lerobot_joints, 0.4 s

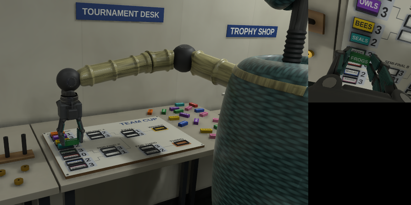R joints 100 2 78 81 102 81 -90, 724 254 60, 0 0 -100, -23 -97 0, 55. Torso joints 548. Base. Camera -266 729 545, 71 -64 -29, -66 -75 5
{"j1.pos": 99.6, "j2.pos": 1.6, "j3.pos": 78.5, "j4.pos": 80.8, "j5.pos": 101.6, "j6.pos": 80.8, "j7.pos": -89.6, "grip.pos": 49, "t1.pos": 547.6, "forward.pos": 0.0, "left.pos": 0.0, "turn_left.pos": 0.0}

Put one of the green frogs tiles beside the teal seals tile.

{"j1.pos": 98.8, "j2.pos": 0.5, "j3.pos": 78.4, "j4.pos": 79.3, "j5.pos": 101.0, "j6.pos": 80.2, "j7.pos": -91.8, "grip.pos": 39, "t1.pos": 547.6, "forward.pos": -0.1, "left.pos": 0.0, "turn_left.pos": 0.0}
